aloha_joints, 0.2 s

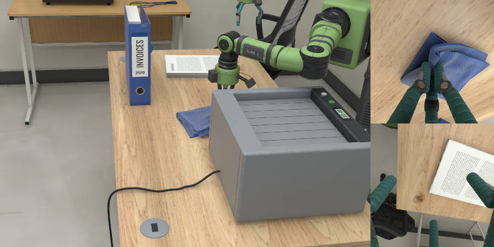R joints 118 1 -106 73 -58 85 -114, 474 54 225, 0 0 -100, 0 100 0, 102. L joints 99 111 -99 112 87 -91 29, 270 528 84, 0 0 -100, -46 89 0, 7. Torso joints 597. Camera -484 1851 839, 50 -72 -48, -81 -58 4
[1.731, 1.934, -1.720, 1.954, 1.516, -1.592, 0.505, 0.07, 2.066, 0.020, -1.849, 1.271, -1.019, 1.489, -1.985, 1.00, 0.597]

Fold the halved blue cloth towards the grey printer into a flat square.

[1.739, 1.880, -1.689, 1.961, 1.536, -1.628, 0.748, 0.05, 2.065, 0.021, -1.849, 1.270, -1.019, 1.489, -1.986, 1.00, 0.597]
